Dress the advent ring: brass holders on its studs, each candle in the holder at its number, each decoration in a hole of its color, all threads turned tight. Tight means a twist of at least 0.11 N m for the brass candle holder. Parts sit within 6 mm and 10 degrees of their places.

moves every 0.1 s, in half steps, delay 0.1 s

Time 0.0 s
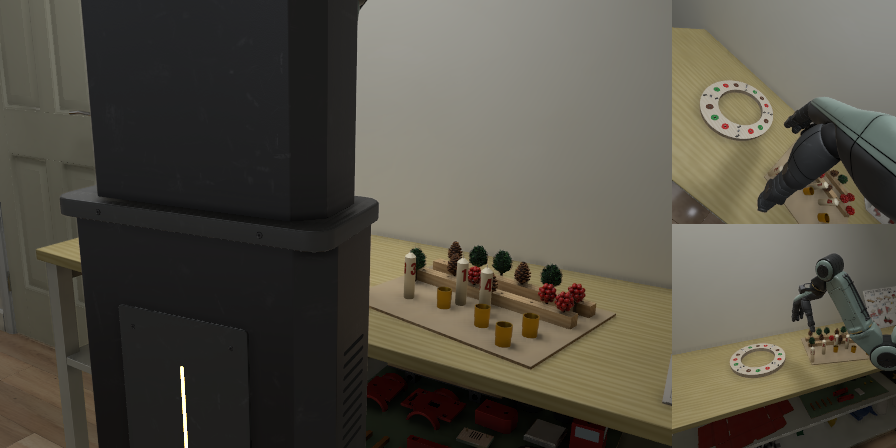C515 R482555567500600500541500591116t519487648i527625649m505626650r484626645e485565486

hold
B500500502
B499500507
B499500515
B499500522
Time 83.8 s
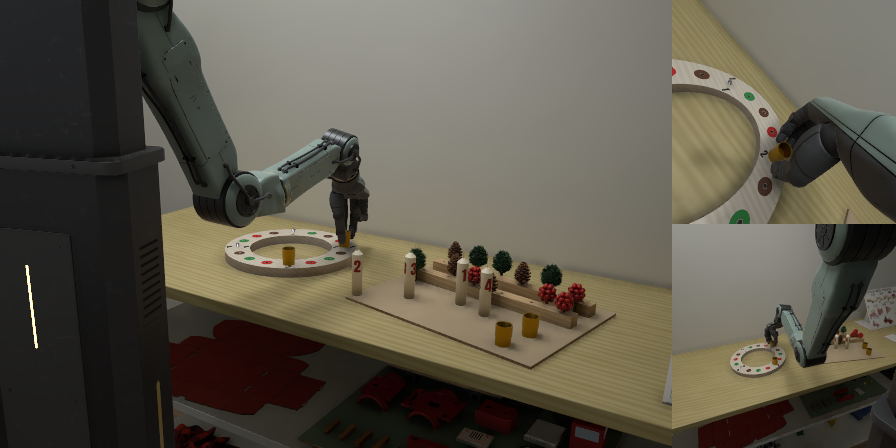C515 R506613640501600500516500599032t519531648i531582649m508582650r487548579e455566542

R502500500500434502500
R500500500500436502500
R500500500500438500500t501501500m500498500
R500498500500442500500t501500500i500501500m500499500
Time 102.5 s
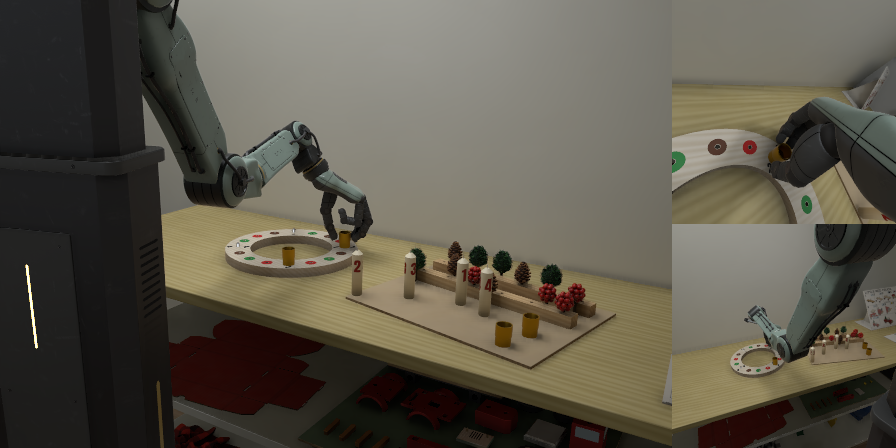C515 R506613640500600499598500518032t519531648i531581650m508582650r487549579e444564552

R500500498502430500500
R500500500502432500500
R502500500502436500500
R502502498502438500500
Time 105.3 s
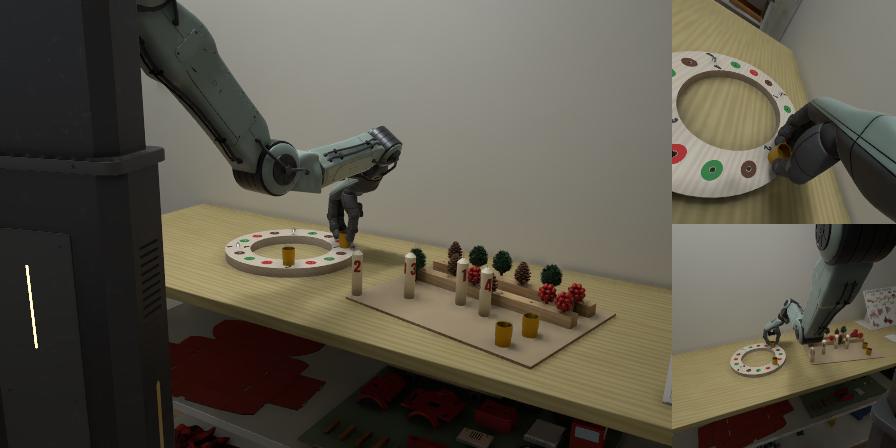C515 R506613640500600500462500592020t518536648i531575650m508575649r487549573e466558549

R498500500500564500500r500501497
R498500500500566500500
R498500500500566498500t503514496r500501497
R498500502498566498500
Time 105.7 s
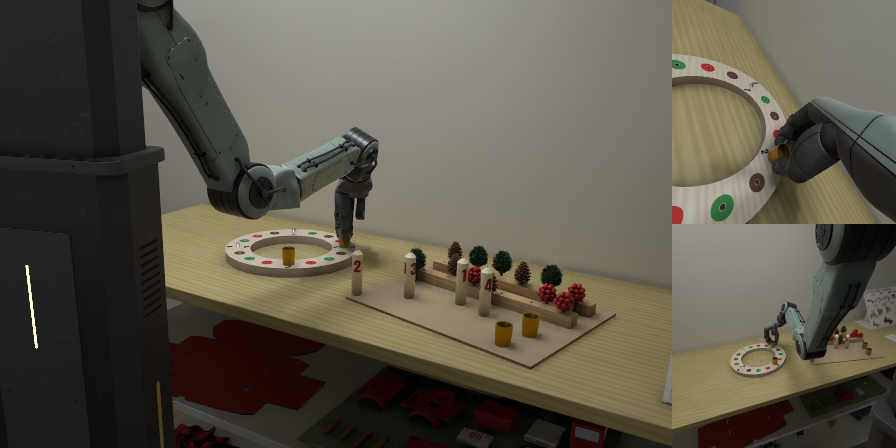C515 R506613640499600500510500599020t519536649i531575650m508575649r487550570e455566542

R496500501498564500500
R496500501500562500500t504514496r500502499
R498500502500560498500
R498500502500560498500
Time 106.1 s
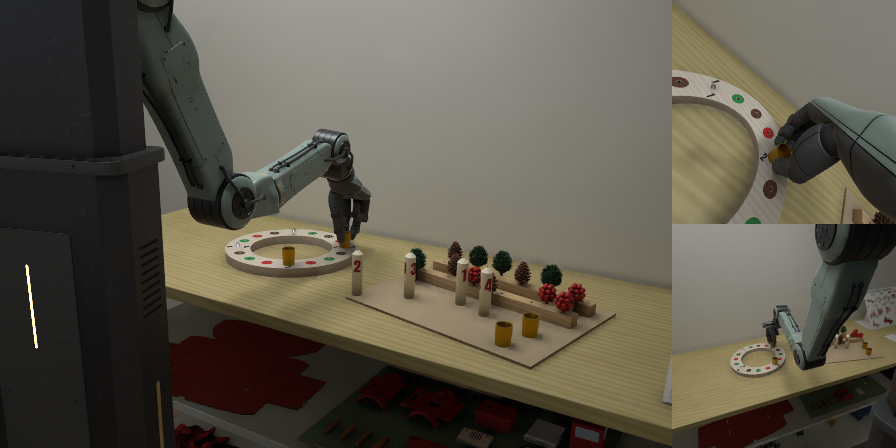C515 R506613640499600500555500584020t519536649i531575650m508575649r487552568e448569540

R498500502498560498500
R497500504498560500500
R497500504498562500500
R497500504498566500500
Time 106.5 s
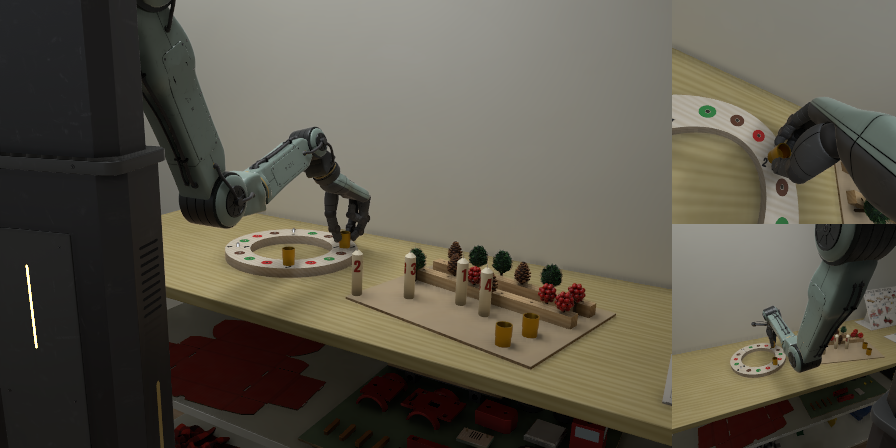C515 R506613640499600501587500550020t519536649i531575650m508575649r487552568e445568544

R497500504498568500500
R497500504498570500500
R497500504498570500500
R497500504498566500500
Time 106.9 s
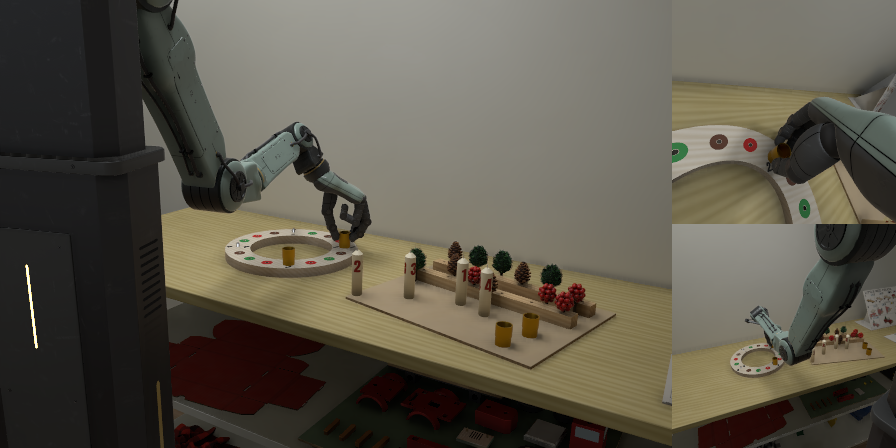C515 R506613640500600501600500500020t519536649i531575650m508575649r487552568e445562555

R498500502498560500500
R500500502498556502500
R500500502498546502500
R500500502498532502500
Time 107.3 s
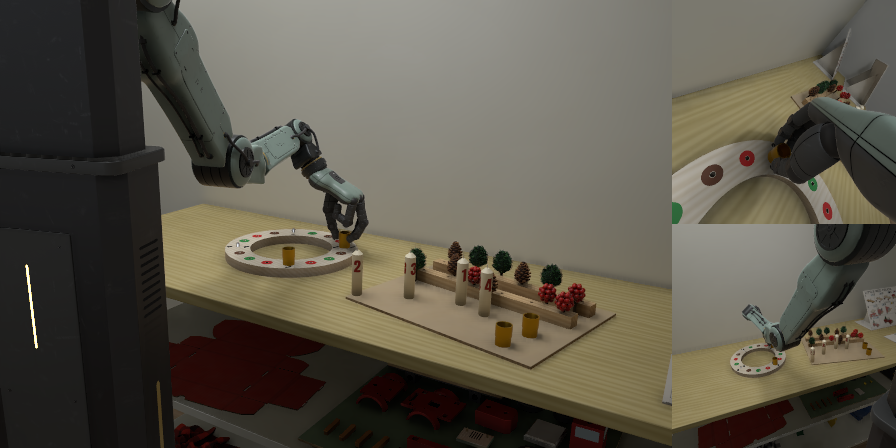C515 R506613640500600501591500459020t519536649i531575650m508575649r487552568e447553567

R500498502498518502500t502507498i499496499m500496499
R500500502498510502500t500499500i500499500m500499500
Ri500501500m500501500
Ri500501500
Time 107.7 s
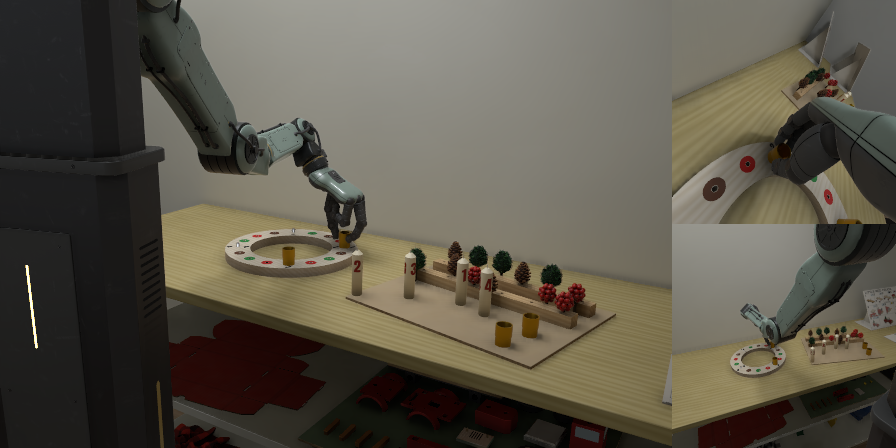C515 R506613640500600500587500451024t519534649i532577650m508577650r487552568e448550571

Rt501500500i500501500m500501500
R500500500t501499500i500501500m500501500
Rt501495500i500506500m500505500r500500501
Rm500506500r500498505
R500500500500494500500t500497500i499504500m500504500r500499506
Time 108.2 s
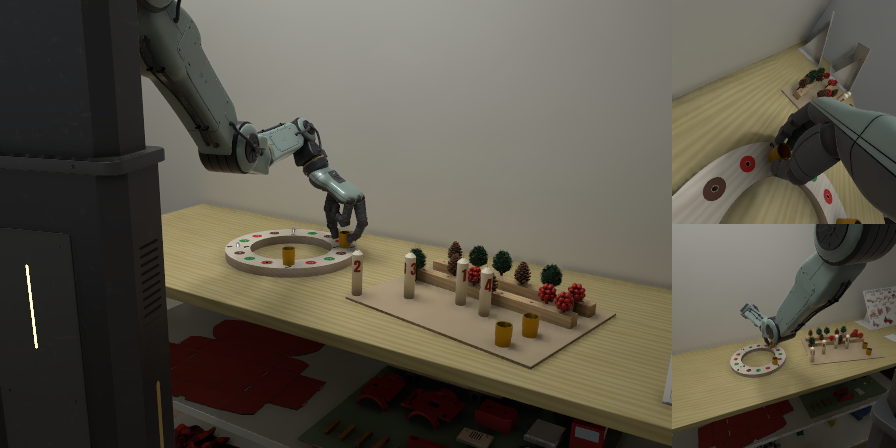C515 R506613640500600500587500451033t520530649i532582650m508582650r487551571e449550571

R500498500500482500500m500501500r500499506
R498500500500470500500r500499506
R498500498500462498500i500499500r500498505
R500500498500452498500r500498504
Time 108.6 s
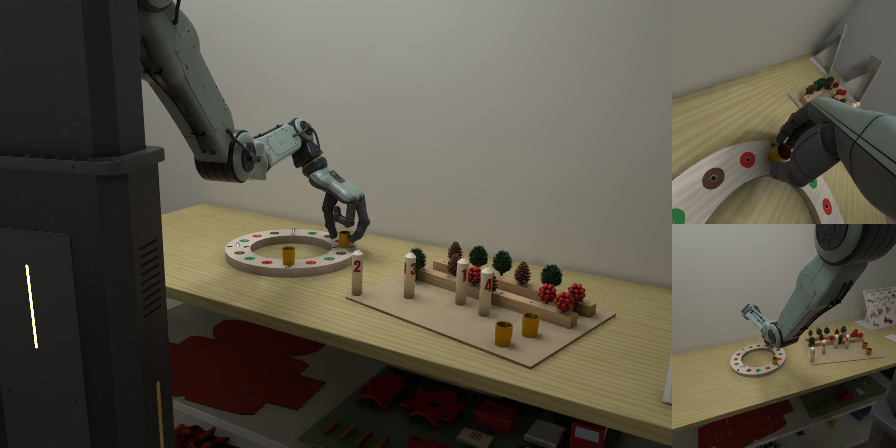C515 R506613640500600500595500470034t519530649i531582650m508582650r487549578e446556565

R500500498500444500500t500501500
R500502498500436500500
R500502498502430500500
R500500498502430500500
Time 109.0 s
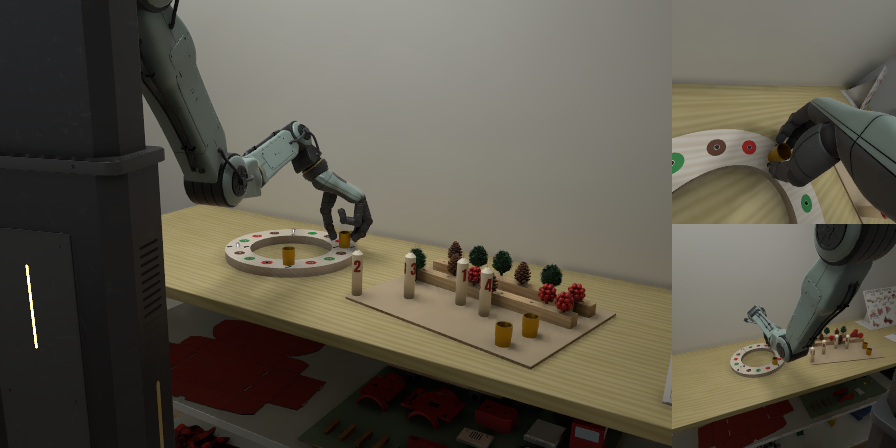C515 R506613640500600500599500517033t520530649i531582650m508582650r487548579e444564552

R500500498502430500500
R500500500502432500500
R500500500500436500500
R502500500500438500500
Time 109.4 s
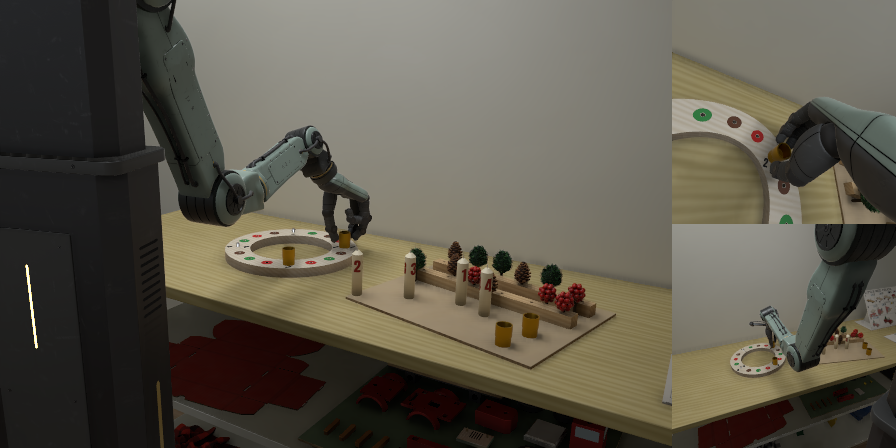C515 R506613640500600499577500563033t520530649i531582650m508582650r487548579e445569542

R502502498502438502500
R500502498502438502500
R500500498502438502500
R502500500500438502500
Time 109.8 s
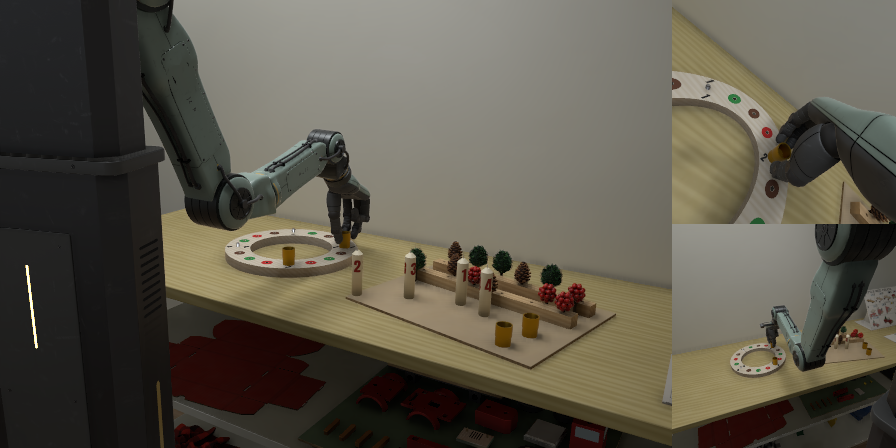C515 R506613640500600500540500592033t520530649i531582650m508582650r487548579e450568540

R502502500500438500500
R502500500500436500500
R500500498500434502500
R502500500500436502500
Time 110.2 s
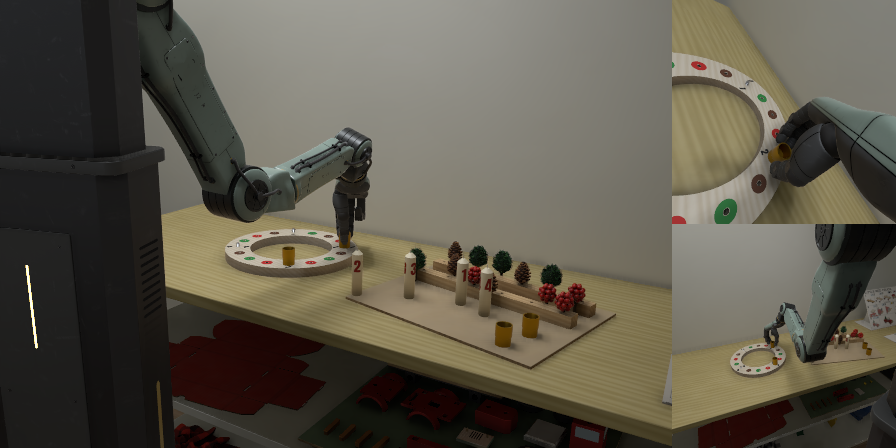C515 R506613640501600500492500600033t520530649i531582650m508582650r487548579e459564544

R502500500500436502500
R500500500500438502500
R500498500500444502500
R500498500500450502500t500502500i500498500m500497500
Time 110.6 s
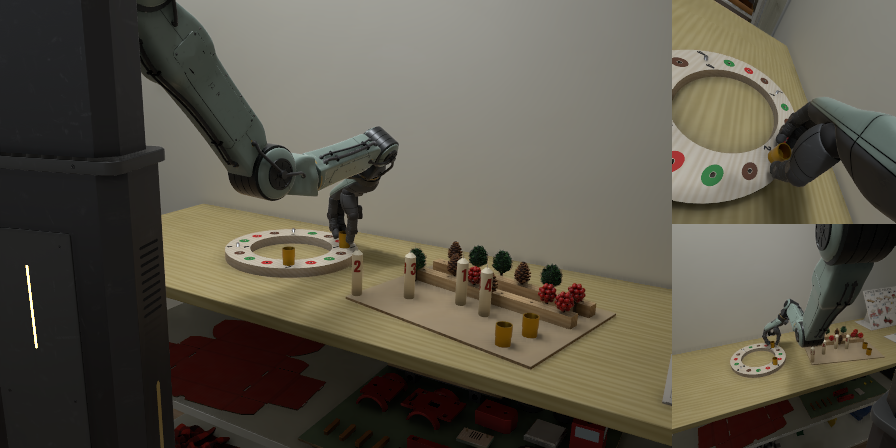C515 R506613640500600500449500586033t520530649i531582650m508582650r487548579e469555552

R500498500500454500500t500504499i500497499m500498499
R500500500500462500500t500501500i500498500m500499500
R500500500498474500500t500503500i500495500m500497500
R500498500498486500500m500496500
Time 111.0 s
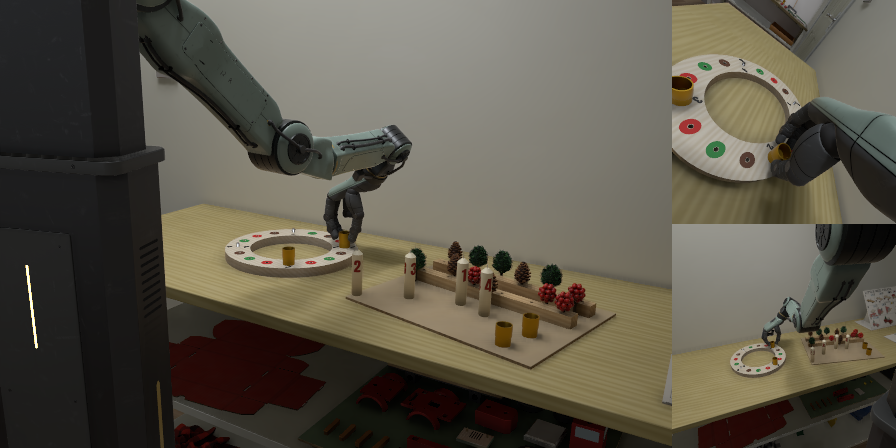C515 R506613640500600500426500568028t520533648i531578650m508580650r487548579e475546560

Rt500504500i500494500m500495500
Rt500499500i500499499m500496500
Rt500501500i499497499m500499500
Rt500507498i499495498m500498498r500500499
R502500498500504500500t501514497i499493499m500496498r500500496
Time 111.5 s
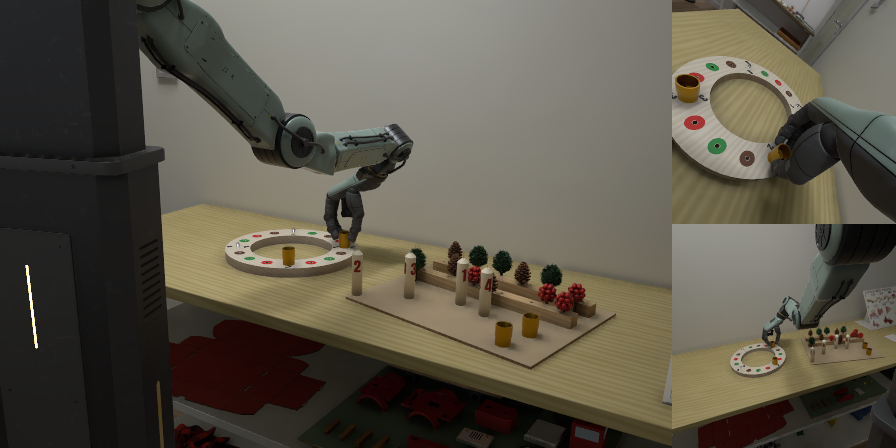C515 R506613640500600500425500566024t520534649i531576650m508576650r487548579e476545560

R502500498500510500500t501518495i499491497m500493497
R500500500500520500500i498490497m500492497r500500496
R500500500500532500500t502517495i498489497m499491497r500500497
R500500500500542500500r500500497
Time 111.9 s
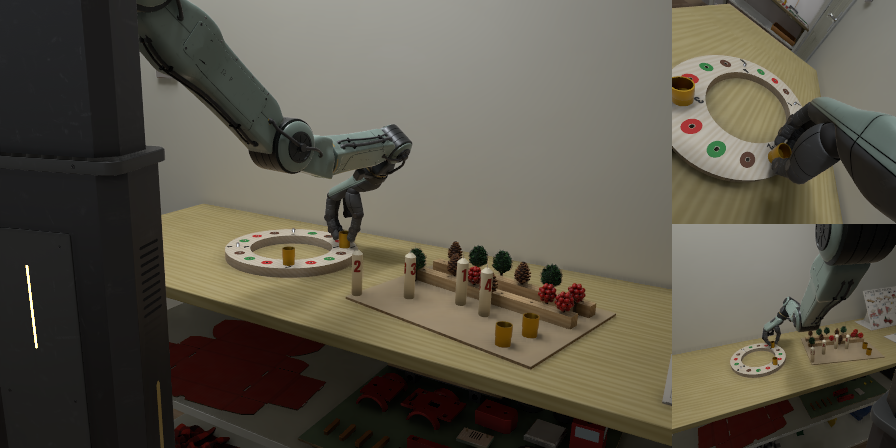C515 R506613640500600500433500574020t519536648i531575650m508576649r487548575e473550556

R500500500500548500500r500501497
R500500500500552500500t502519494i498488496m500491496r500501497
R500500500500558498500t503522493i498487496m500490496r500501497
R500500500500564498500t503524492i498486495m500489495r500501497
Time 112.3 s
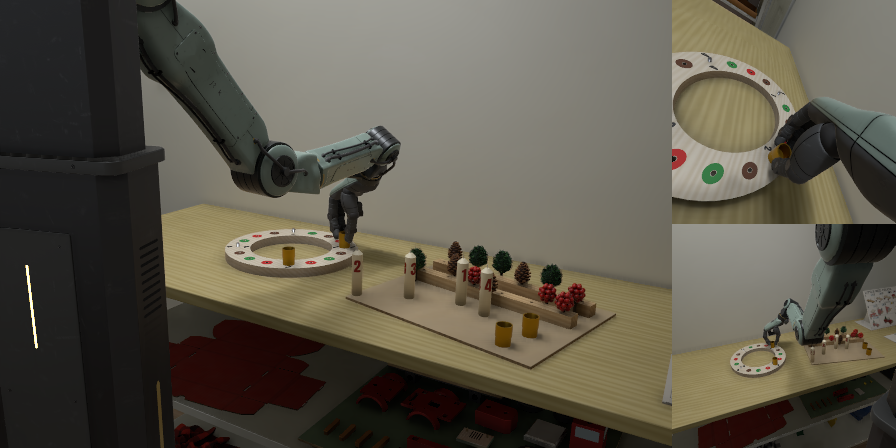C515 R506613640499600500465500594020t520537648i531575650m508576649r487549571e464560548

R500500500500566500500
R500500500500564500500r500501498
R500500500500564498500i497487496r500502499
R498500500500562498500
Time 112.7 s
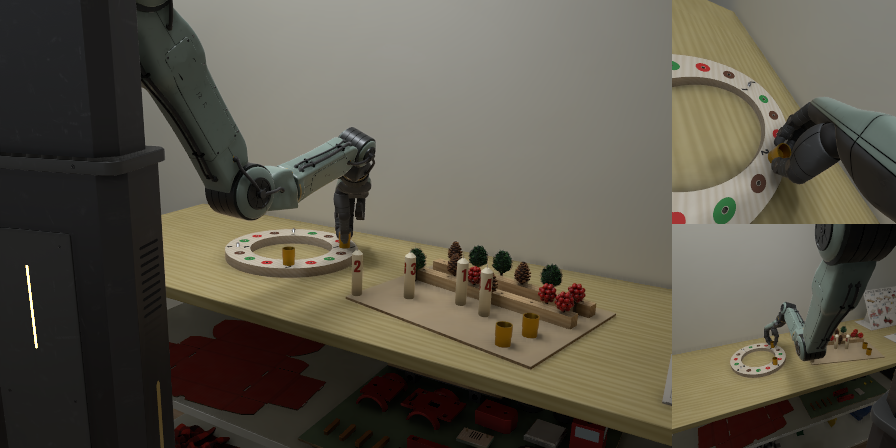C515 R506613640499600500514500599019t520537648i532574650m508575649r487551568e454567541

R498500500500562500500
R500500500500562500500
R500500500500562500500
R498500500500562500500
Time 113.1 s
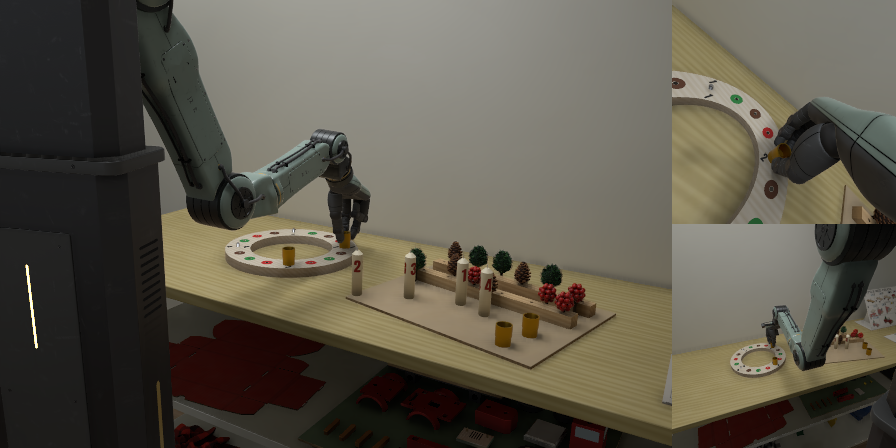C515 R506613640499600500557500582019t520537648i531574650m508575649r487552568e447569540

R500500500498562500500
R500500500498562500500
R498500502498564498500
R498500502498568500500
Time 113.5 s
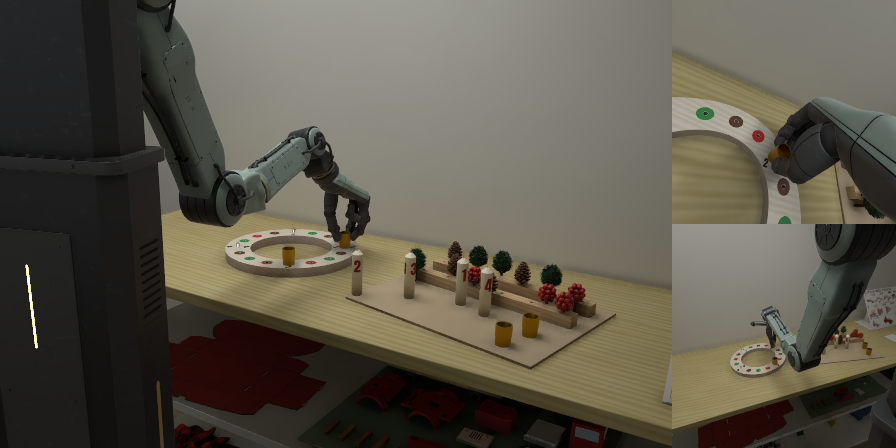C515 R506613640499600501589500547019t519537648i531574650m508575649r487552568e444567546

R498500500500570500500
R498500500498570500500t505523493
R500500500498568500500t506522493i497488496m500488496
R500500500498562500500t508523492
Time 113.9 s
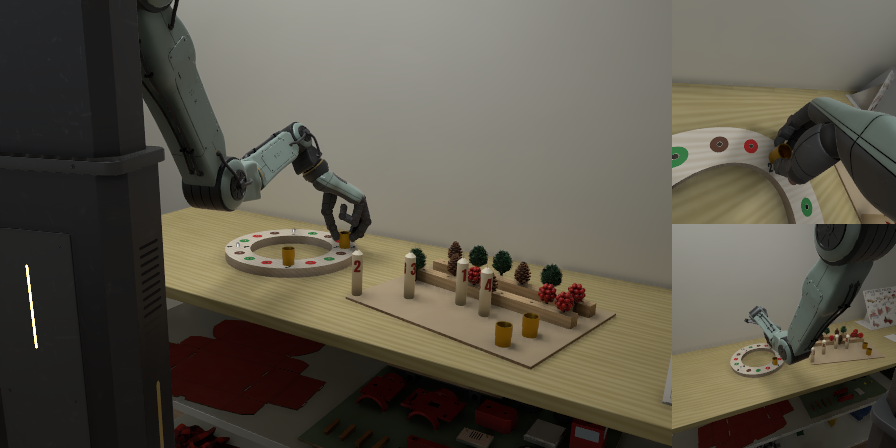C515 R506613640500600500600500496019t515537648i532573650m508577649r487552568e445560558

R500498500500544502500t510524492m499487495
R498498500500528502500t511523493
Rt513523493
hold
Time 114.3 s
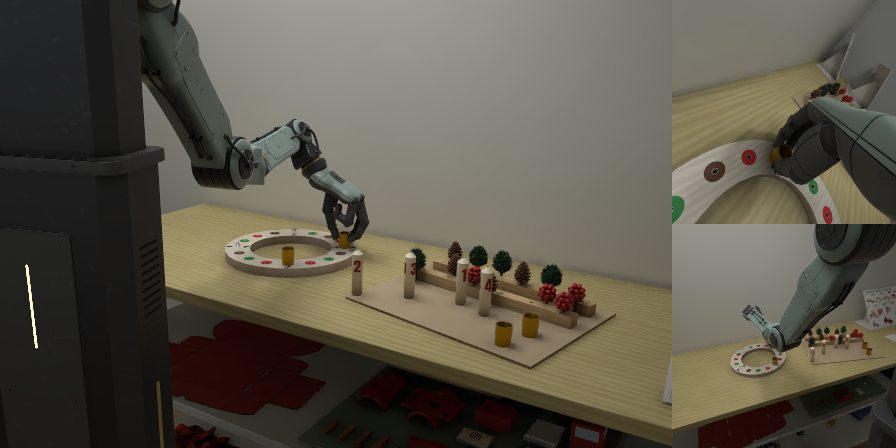C515 R506613640500600500595500468019t513538648i531573650m508577650r487552568e447555565

R498498500500502500500t515524492m499486494
hold
hold
R500500500
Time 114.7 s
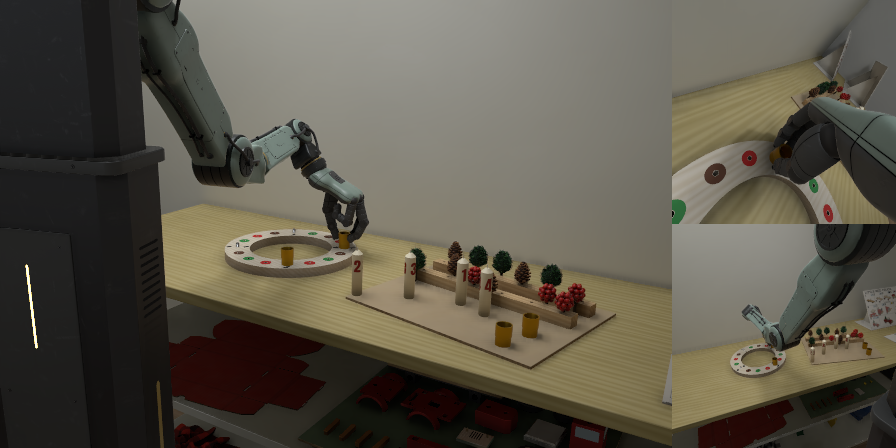C515 R506613640500600500594500467019t519538648i531573650m507577650r487552568e446555565

Rt506515496i498492498m500490497
R498500498500504500500t501504499i500498499m500498499
Rt500499500i500501500m500501500
R499500496500498500500
R499500496500492500500t501499500i499501500
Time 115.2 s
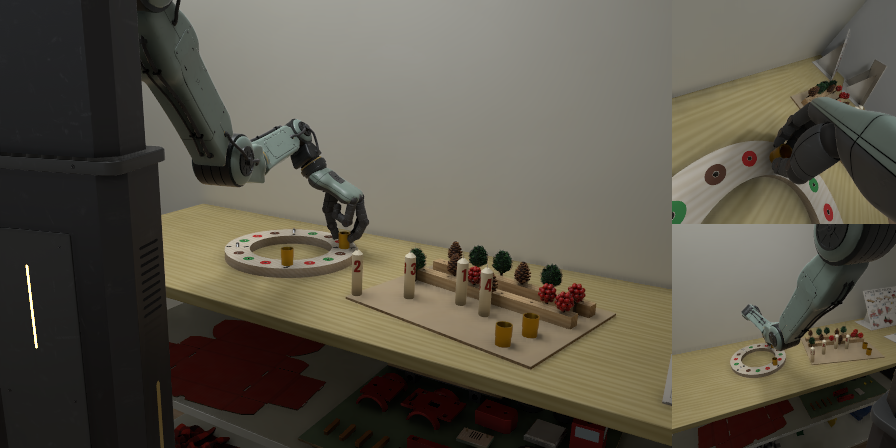C515 R506613640500600500594500466022t518536648i531574650m507579650r487552568e446555565

R499500496i500501500m500501500
Rt500497500i500503500m500504500
Rt500493500i499509499m500506500r500498504
Rt500493500i499510499r500499506
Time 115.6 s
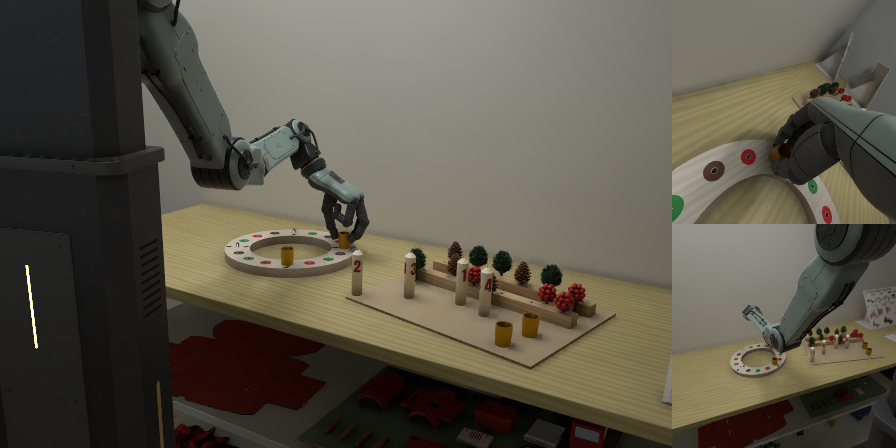C515 R505613640500600500595500470027t519534648i531577650m507582650r487552568e446556564

Rt500496501i499506500m501501500r500499506
R500492500t500499500i500501500r500499506
R500472500r500498505
R505452495500498500500t500499500i501500500m500501500r500498505
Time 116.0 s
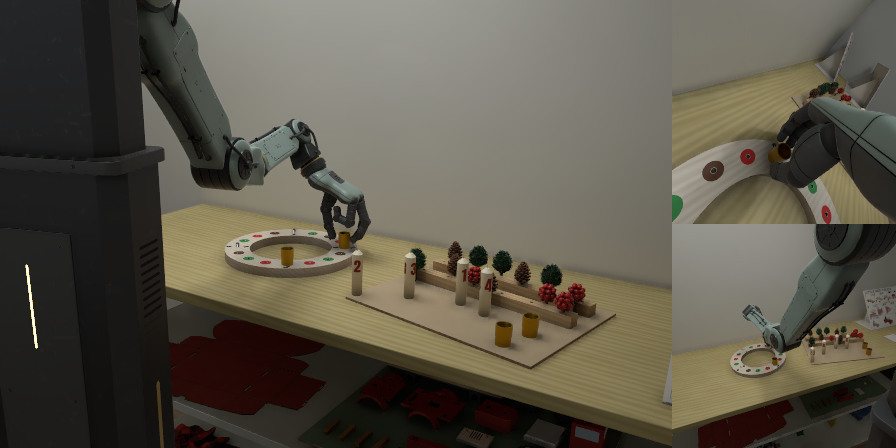C515 R505610640500600500595500469037t519529648i530585650m508584650r487549577e446556564

R516438480500496500500t500498500i500501500
R527436460500496502500
R541446438500494502500
R552462422498492500500
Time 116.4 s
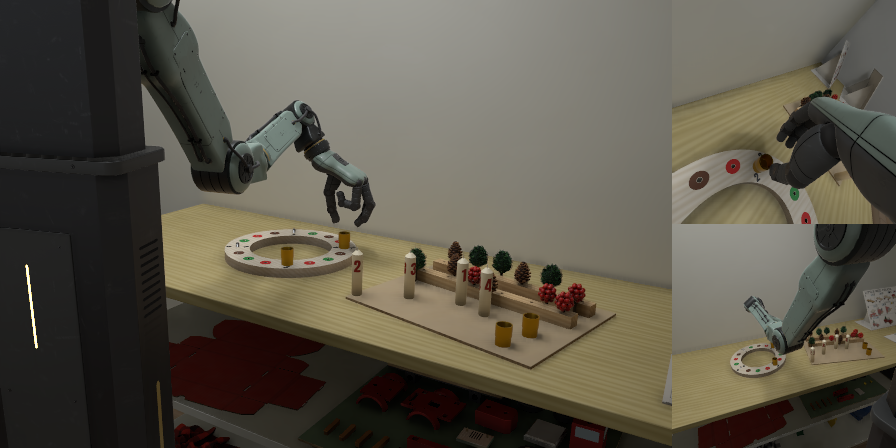C515 R510598634500600501596501472040t519527648i530585650m508585650r487548580e448560558

R560478413498490500500
R560488411500490500500
R560494411500492500500
R560498411498492500500
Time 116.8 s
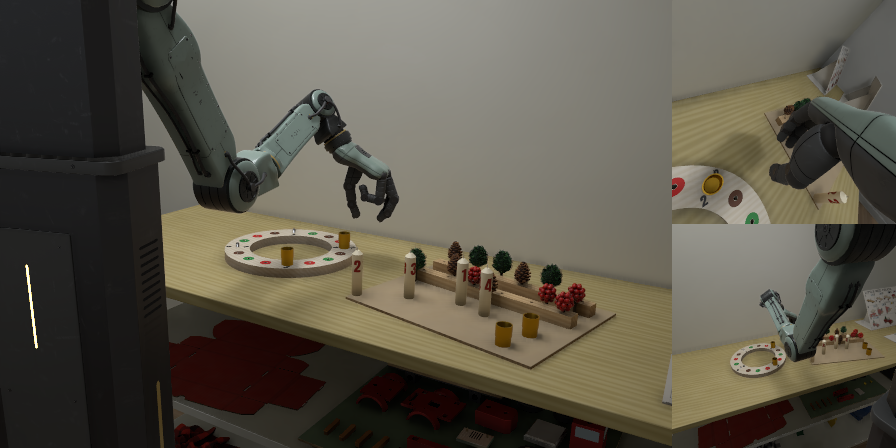C515 R523594615499600501598501479040t519527648i530586650m508585650r487548580e451566546

R562500409498492500500
R562500409500492498500
R562500409500492498500
R560498409498494500500
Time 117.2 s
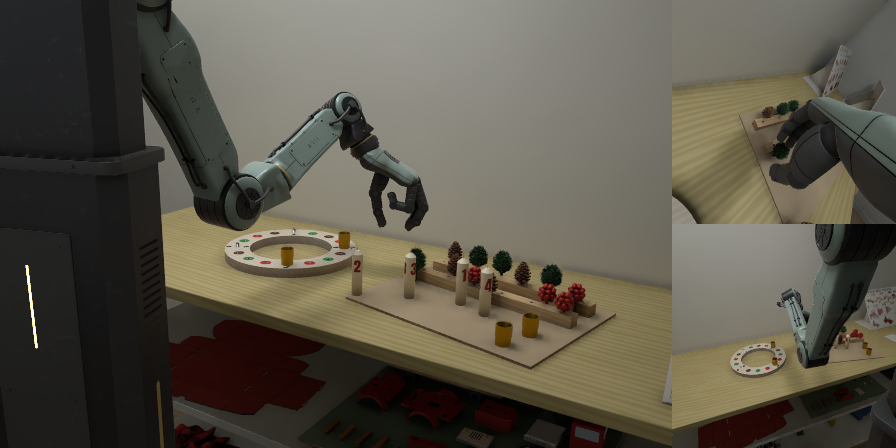C515 R537593595500600501599500486040t519527648i530586650m508585650r487548580e454569534

R560498409498494500500
R560500411500492498500
R560500411500492498500
R560498409500494500500
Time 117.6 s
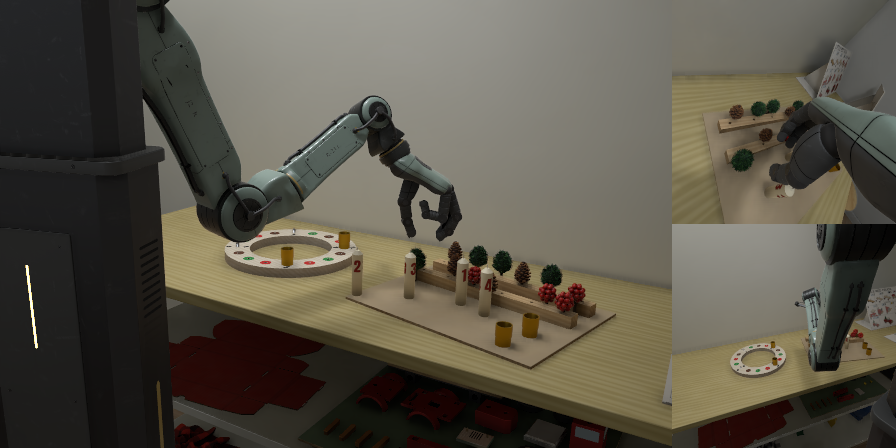C515 R550593576500600500600500492040t519527648i530586650m508585650r487548580e457571526

R562498409500492500500
R562500411498492498500
R560500411498492498500
R560500411500492498500
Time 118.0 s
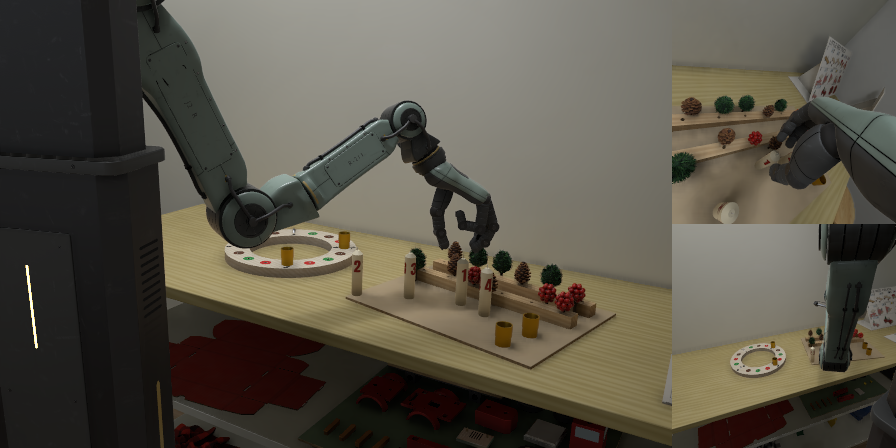C515 R564593556499600500600501498040t519527648i530586650m508585650r487548580e463570519

R560502411500492500500
R560508411500490500500
R558520413500490498500
R552532420498490498500
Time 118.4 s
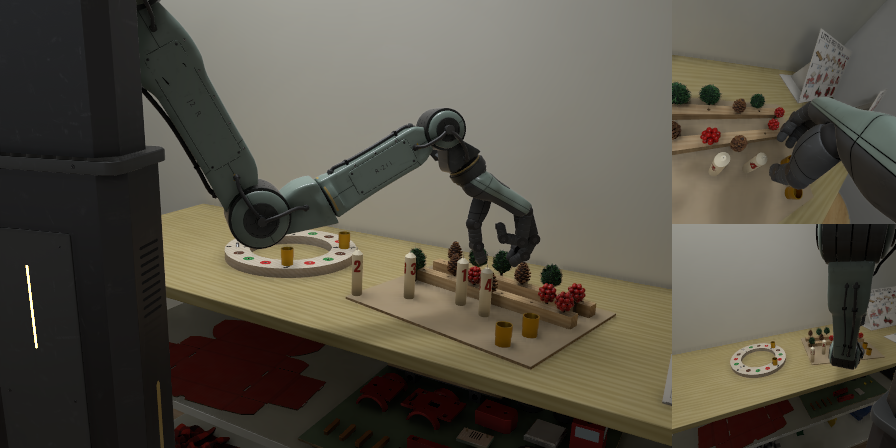C515 R578595536499600501600501505040t519527648i530586650m508585650r487548580e471567512

R541548438498492498500
R528556458500496498500
R514552480
R505540495
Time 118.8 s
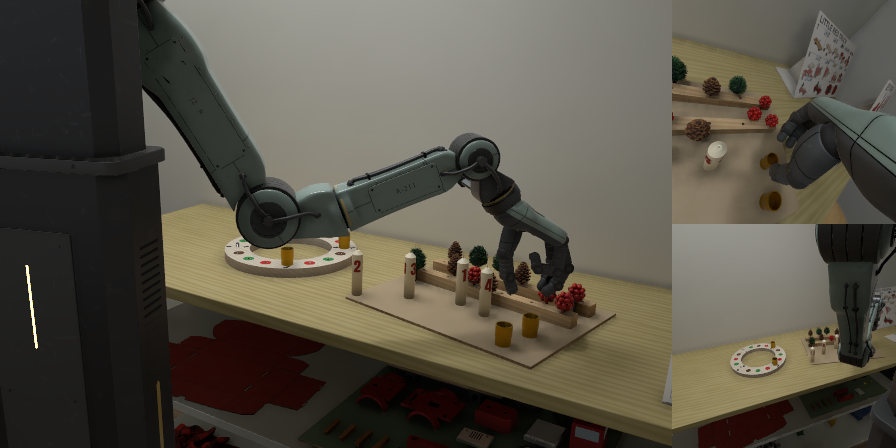C515 R586605524499600501599501510040t519527648i530586650m508585650r487548580e473566508

hold
R498504502
hold
hold
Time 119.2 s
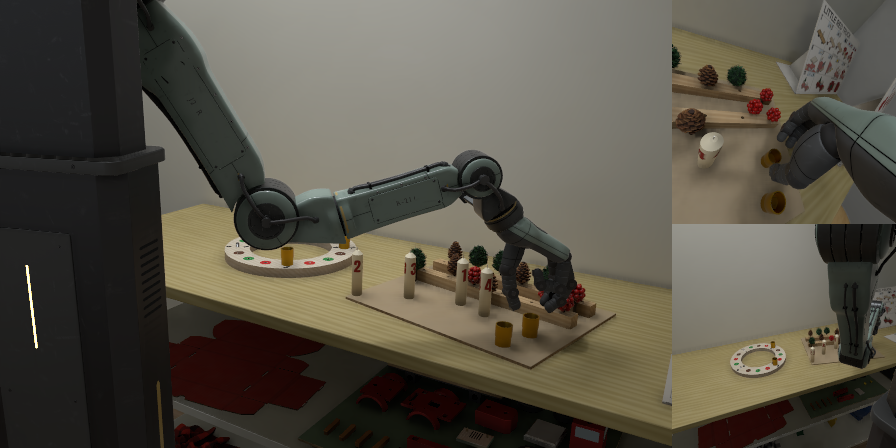C515 R586609524500600500599500510040t519527648i530586650m508585650r487548580e472567508

R500510500
R500520502
R500526502
R500526500
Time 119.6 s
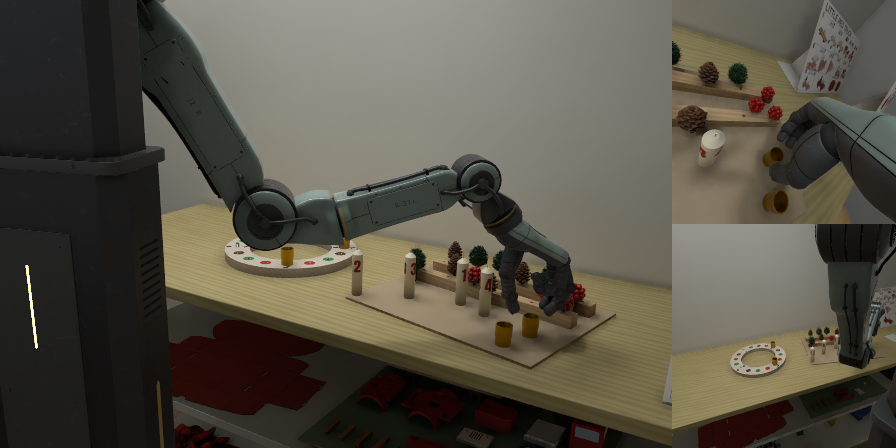C515 R586612524500600500599500510040t519527648i530586650m508585650r487548580e472567508

R500524500
R500518500t500502500i500499500m500498499
R500510500t500505500i500496500m500494499
R500506500m500495500
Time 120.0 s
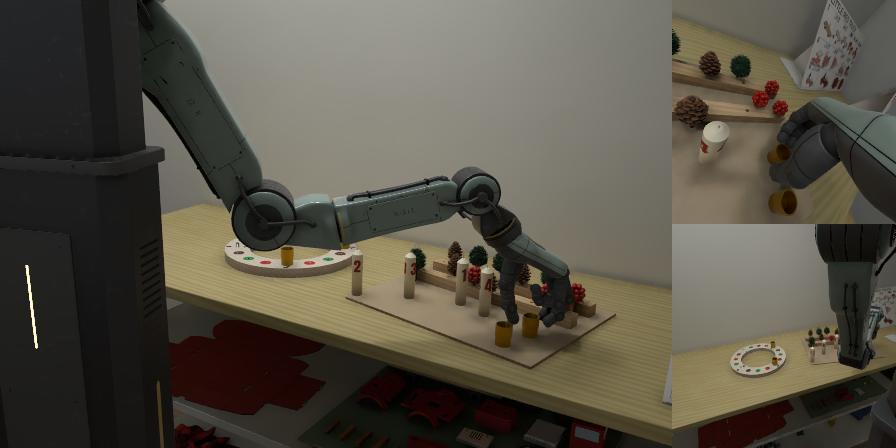C515 R587616524500600500599500510038t519528648i530585650m508584650r487548580e472567508

Rt500504500i500496500m500496500
Rt500503500i500496500m500496500
R498500500t500503500i500496500m500495500
Rt500504500i500496500
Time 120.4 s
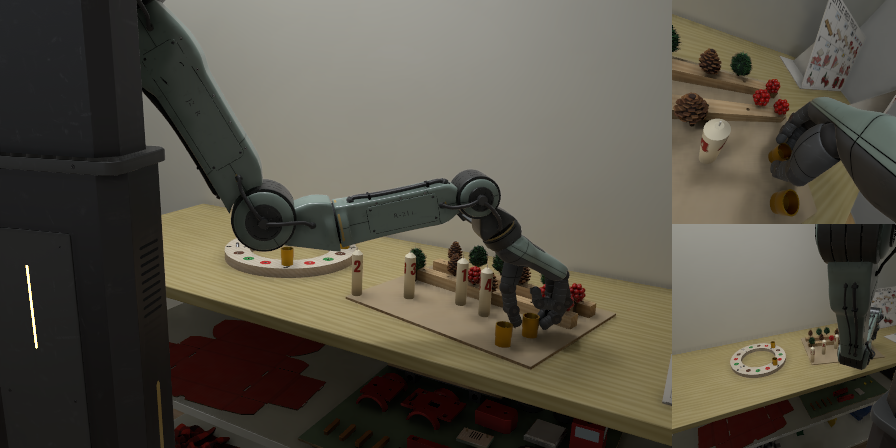C515 R587617524500600500599500510027t519533648i530579650m508578650r487548580e472567508

R500502500t500504500i500496500m500501500
Rt500499500i500496500m500501500
Ri500499500
Rt501506498i500499499m500496499r500500499
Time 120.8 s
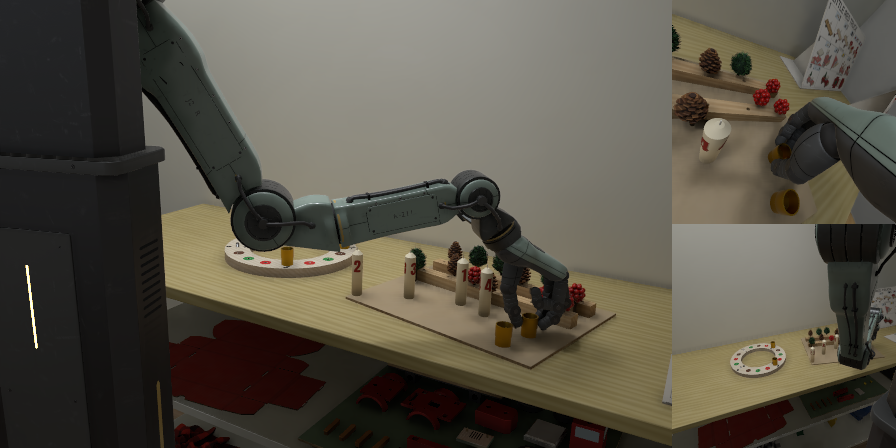C515 R587617524500600500599500510025t519533649i531576650m508578650r487548580e472567508

Rt501512497i500497499m500494498r500500496
Rt501508499i500499500m500496499
R500496500t501509498i499497499r500500496
R500484500t501510498i499495499m500495498r500500497
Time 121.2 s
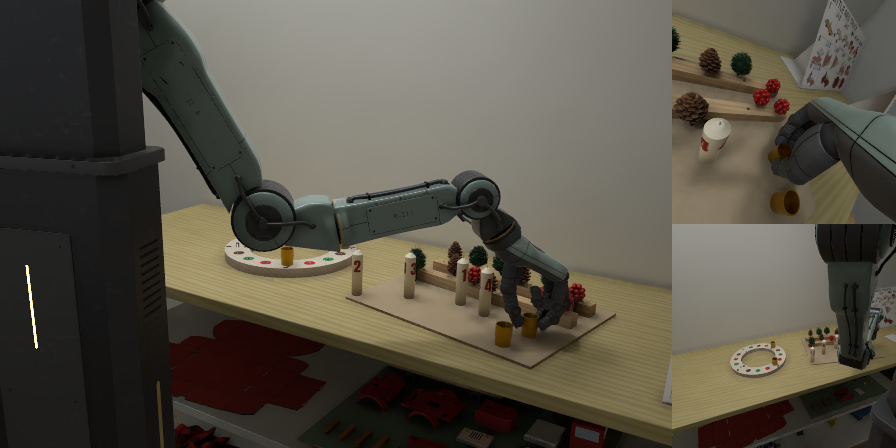C515 R587617524500600500599500510022t520535648i531576650m508576650r487548576e472567508

R500466502500498500500r500500497
R495442505m499494498r500500497
R490424512500496500500t500511497r500501497
R479418527500490500500t501512497i499494498m499493498r500501497
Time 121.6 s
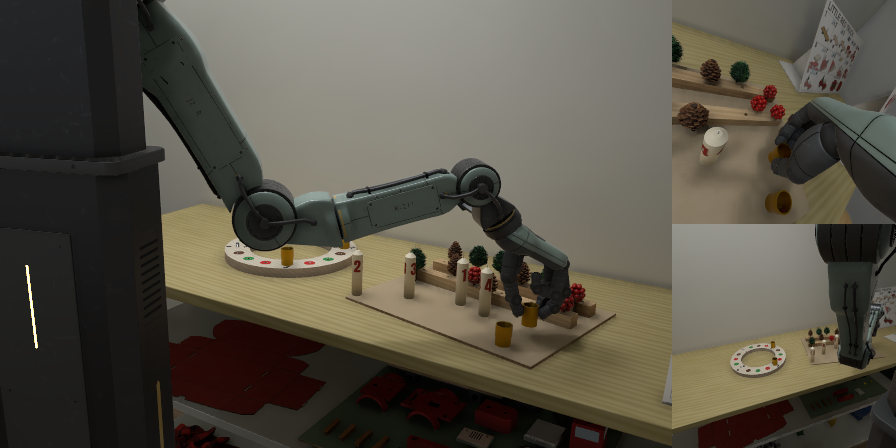C515 R586608525500600500599500511022t520536648i531576650m508576650r487548572e472567508

R468418545500482502500t501514496i499493498m500493497r500501497
R457430562500476502500
R449444572500472500500r500501498
R440460579500470502500r500502499
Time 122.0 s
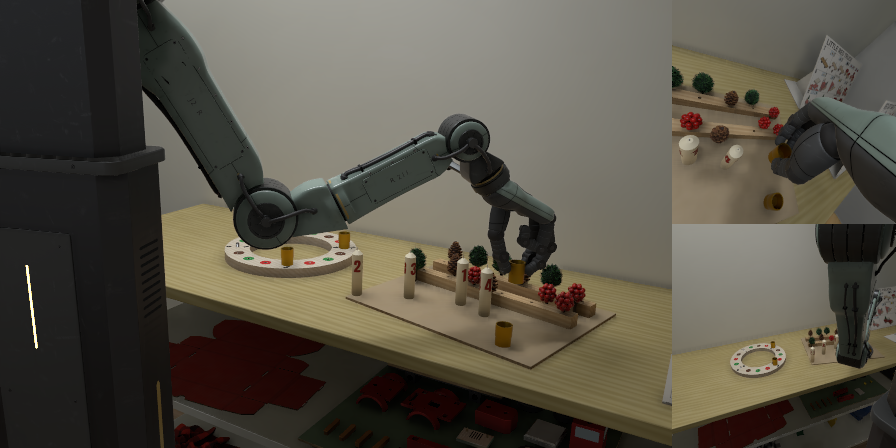C515 R578592535501600500597499525021t520536648i531576650m508576650r487550569e471568511

R437472584500468502500
R436484586500466502500
R436490586502464502500
R434496586502464502500
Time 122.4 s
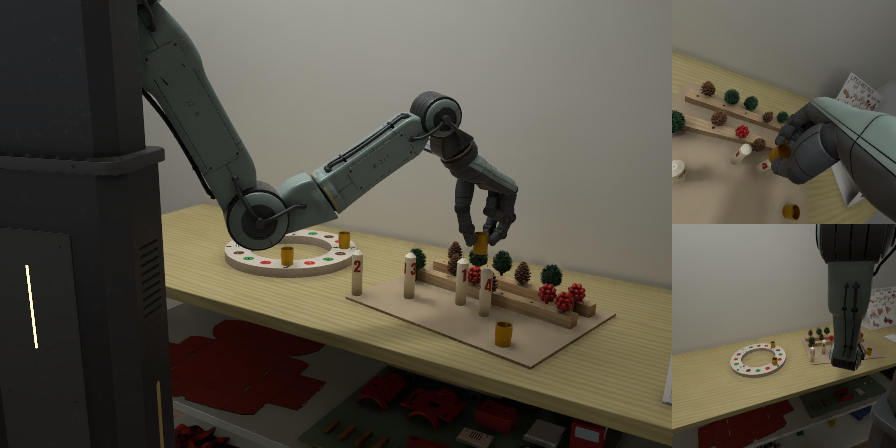C515 R564586553500600499588500548021t520536648i531576650m508576650r487551568e466569515

R436500586502464500500
R436504588502462500500
R434504586500462502500
R437504584500464502500
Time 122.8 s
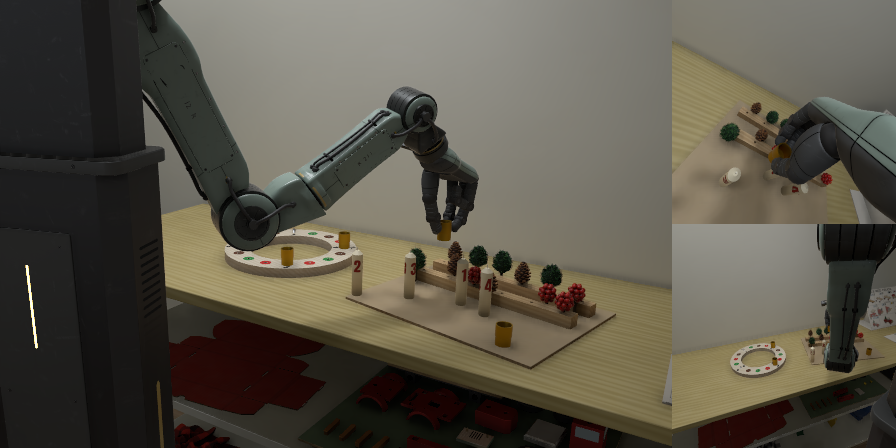C515 R550586572501600500571500570021t520536648i531576650m508576650r487551568e461571519

R437504584502464502500
R437504584502464502500
R437502584502464500500
R439502585502464500500
